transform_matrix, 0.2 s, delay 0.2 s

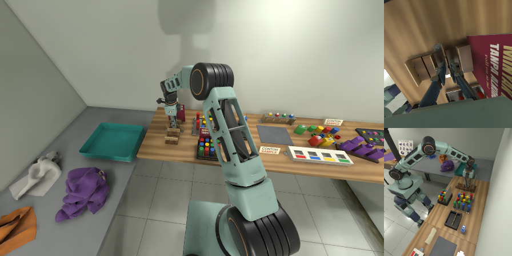R 555 324 51, 0 0 -100, 100 0 0, 15. Base. Camera -3 144 680, 65 7 -76, 11 -99 0
matrix: 0.003 1.000 0.000 0.555 1.000 -0.003 0.001 0.324 0.001 0.000 -1.000 0.051; gripper: 0.015
base: 0.000 0.000 0.000

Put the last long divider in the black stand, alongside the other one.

matrix: 0.003 1.000 0.001 0.555 1.000 -0.003 0.001 0.324 0.001 0.001 -1.000 0.051; gripper: 0.001
